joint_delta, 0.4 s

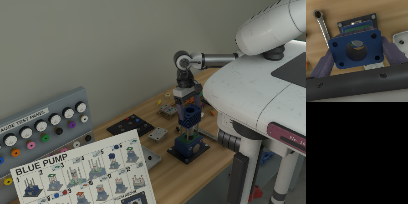R joints 83 105 -71 133 -58 101 53, 514 -77 1024, -20 0 -98, -1 100 0, 86. Torso joints 625. Base. Camera -176 713 1751, 64 -55 -54, -67 -74 -3

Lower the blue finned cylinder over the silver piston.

R496468421530427459508490
